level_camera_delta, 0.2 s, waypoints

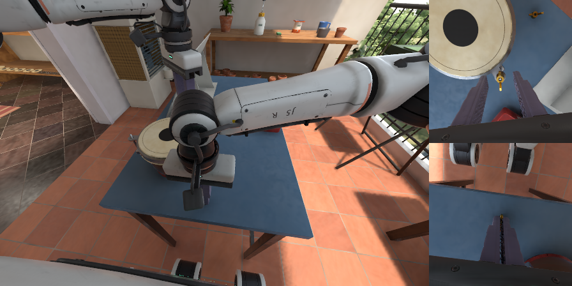R -27 376 159, 0 100 0, -99 0 14, 3. L -86 255 400, 0 100 0, -60 0 80, 45. Base. Head 8 46. Camera 405, 0 72 69, 100 0 0

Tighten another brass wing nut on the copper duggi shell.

R500500500500500500497 L500500500500508500500 B500500500
